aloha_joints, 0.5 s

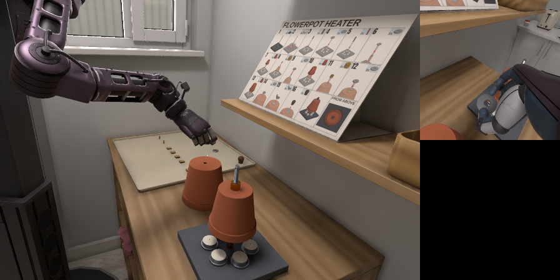R joints -57 11 52 116 3 -61 118, 25 -558 1042, 39 -33 -86, -66 -75 -1, 16, tips 15 17 92, 14 54 93, 5 38 53, -8 36 47, -18 35 43. Torso joints 917. Base. Camera -659 -603 1319, 93 5 -37, 7 -100 5
[-0.997, 0.191, 0.916, 2.020, 0.056, -1.067, 2.064, 0.20, 0.015, 0.017, 0.092, 0.014, 0.054, 0.093, 0.005, 0.038, 0.053, -0.008, 0.036, 0.047, -0.018, 0.035, 0.043, 0.917, 0.000, 0.000, 0.000]

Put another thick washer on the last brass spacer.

[-1.026, 0.101, 1.161, 1.850, 0.223, -0.967, 1.922, 0.02, 0.013, 0.018, 0.090, 0.015, 0.047, 0.090, 0.005, 0.037, 0.054, -0.008, 0.035, 0.048, -0.018, 0.034, 0.044, 0.916, 0.000, 0.000, 0.000]
